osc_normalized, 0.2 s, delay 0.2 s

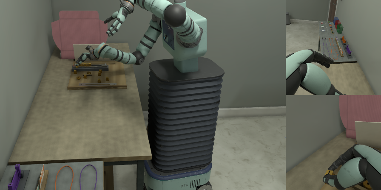R 602 -198 120, 76 5 -64, 7 -100 0, 1, tips 13 30 104, 13 51 105, 6 37 57. L 484 236 458, 76 -17 -63, -2 -97 24, 81, tips 13 10 103, 18 -89 104, 3 -89 105. Base. Camera 718 1663 860, -24 -85 -46, -96 26 2

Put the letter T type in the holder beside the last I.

[-0.187, -0.248, 0.016, -0.002, -0.006, -0.090, 1.00, 0.000, 0.000, 0.000, 0.000, 0.000, 0.000, 0.000, 0.000, 0.000, -0.002, -0.001, 0.001, 0.000, 0.000, 0.000, -1.00, 0.000, 0.000, 0.000, 0.000, 0.000, 0.000, 0.000, 0.000, 0.000, 0.000, 0.000, 0.000]
